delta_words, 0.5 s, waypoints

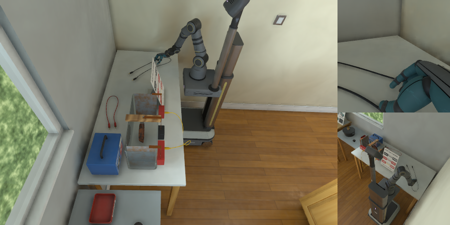R -44 1053 1500, -46 73 -50, -71 3 71, 17, tips 12 19 104, 13 60 106, 5 37 62. Base. Camera 1906, 5 76 65, 100 -7 0

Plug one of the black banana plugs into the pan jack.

R left 130 up 16 near 179 tipnear 1 ccw 4 tipleft 4 close 1t500500501i500500500m500500500 B500500500
